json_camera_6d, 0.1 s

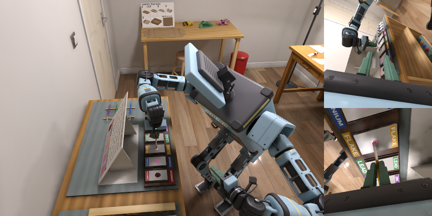R -33 156 1200, 0 65 76, -100 5 -5, 8. L 219 268 907, -42 -39 82, 23 83 51, 28. Base. Camera 972, -1 -78 -63
{"right": {"position": [-0.033, 0.156, 1.200], "rotation": [0.069, 0.758, -0.649, -0.998, 0.050, -0.048], "gripper": 0.008}, "left": {"position": [0.219, 0.268, 0.907], "rotation": [0.876, -0.407, 0.257, 0.234, 0.827, 0.511], "gripper": 0.028}, "base": [0.000, 0.000, 0.000]}

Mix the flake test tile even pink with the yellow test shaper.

{"right": {"position": [-0.033, 0.161, 1.194], "rotation": [0.070, 0.759, -0.648, -0.998, 0.052, -0.048], "gripper": 0.007}, "left": {"position": [0.219, 0.268, 0.907], "rotation": [0.876, -0.407, 0.257, 0.234, 0.827, 0.512], "gripper": 0.028}, "base": [0.000, 0.000, 0.000]}
